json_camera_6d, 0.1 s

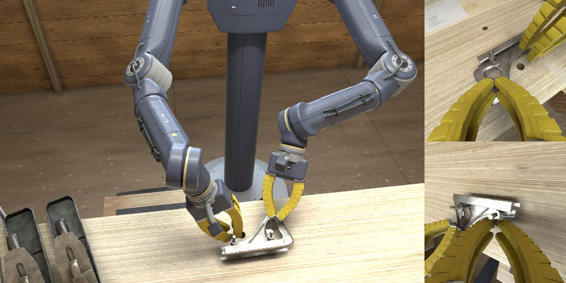R 48 217 977, 44 69 58, -89 40 20, 5. L 157 186 1006, -23 97 3, -94 -23 24, 0. Camera 880, -1 -70 -71
{"right": {"position": [0.048, 0.217, 0.977], "rotation": [0.091, 0.605, -0.791, -0.893, 0.401, 0.205], "gripper": 0.005}, "left": {"position": [0.157, 0.186, 1.006], "rotation": [-0.239, -0.031, -0.970, -0.944, -0.227, 0.240], "gripper": 0.000}}

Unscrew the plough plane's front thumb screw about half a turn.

{"right": {"position": [0.048, 0.217, 0.976], "rotation": [0.091, 0.606, -0.791, -0.892, 0.402, 0.205], "gripper": 0.000}, "left": {"position": [0.157, 0.188, 1.008], "rotation": [-0.239, -0.029, -0.971, -0.944, -0.226, 0.239], "gripper": 0.000}}
